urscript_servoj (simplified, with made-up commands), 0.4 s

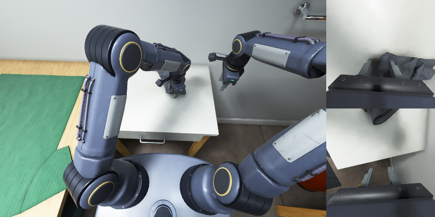R joints 11 23 16 99 -32 58 -64, 482 -240 921, 10 0 -99, 99 -11 10, 42. L joints -35 55 -9 85 -22 48 162, 501 -24 817, 11 6 -99, 88 46 12, 50. Torso joints 448. Base. Head 3 60. Camera 39 2 1445, 49 3 -87, 5 -100 0
right: servoj([0.1840, 0.4092, 0.2827, 1.7224, -0.5540, 1.0121, -1.1119])
right: rq_move(158)
left: servoj([-0.6175, 0.9643, -0.1532, 1.4827, -0.3778, 0.8438, 2.8328])
left: rq_move(139)
set_torso([0.448])
set_base([0.000, 0.000, 0.0000])
set_head([0.0531, 1.0508])

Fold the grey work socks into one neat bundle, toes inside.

right: servoj([0.1837, 0.4083, 0.2834, 1.7202, -0.5528, 1.0152, -1.1128])
left: servoj([-0.6327, 0.9738, -0.1795, 1.4759, -0.3417, 0.8444, 2.8076])
left: rq_move(242)
set_torso([0.447])
set_base([0.000, 0.000, 0.0001])
